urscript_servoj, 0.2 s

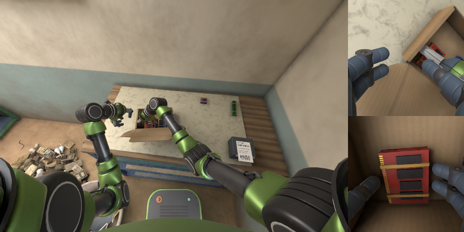R joints -33 29 67 39 -75 116, 547 170 893, -1 7 -100, 7 -100 -7, 63, tips 0 -41 145, 12 40 146, -12 40 147. L joints 18 3 129 41 -97 126, 503 272 1042, 26 1 -97, 62 -77 16, 40, tips 0 29 145, 12 -28 147, -12 -28 147. Torso joints 676. Base. Head 0 56. Camera 105 1 1670, 56 0 -83, 0 -100 0
servoj([-0.5727, 0.5112, 1.1762, 0.6797, -1.3176, 2.0264]) # right
rq_move(127) # right
set_thumb([0.000, -0.041, 0.145]) # right
set_index([0.012, 0.040, 0.146]) # right
set_middle([-0.012, 0.040, 0.147]) # right
servoj([0.3116, 0.0476, 2.2594, 0.7102, -1.6854, 2.1985]) # left
rq_move(174) # left
set_thumb([0.000, 0.029, 0.145]) # left
set_index([0.012, -0.028, 0.147]) # left
set_middle([-0.012, -0.028, 0.147]) # left
set_torso([0.676])
set_base([0.000, 0.000, 0.0000])
set_head([-0.0004, 0.9787])

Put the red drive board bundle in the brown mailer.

servoj([-0.5730, 0.5115, 1.1793, 0.6780, -1.3208, 2.0291]) # right
rq_move(122) # right
set_thumb([0.000, -0.043, 0.145]) # right
set_thumb([0.000, 0.028, 0.145]) # left
set_base([0.000, 0.000, 0.0002])
set_head([0.0021, 0.9782])
